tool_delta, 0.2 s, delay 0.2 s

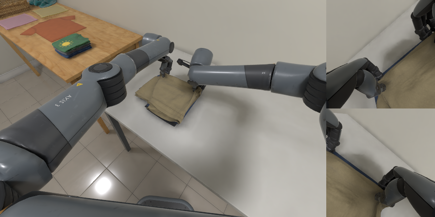R 169 524 532, -11 98 -14, 58 18 79, 6, tips 17 35 124, 24 57 125, 6 58 125, -13 52 122. L 8 524 642, -11 99 -13, -61 -17 -77, 5, tips 17 -38 123, 25 -58 125, 6 -60 124, -13 -53 121. Base. Head 6 53. Camera 1381, 0 80 60, 100 0 0

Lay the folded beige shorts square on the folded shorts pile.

R497499475500500500515t500489500i501511500m500510499r499513500 L497500479500500500513t500511501i501490499m500490500r499486501 B500500500
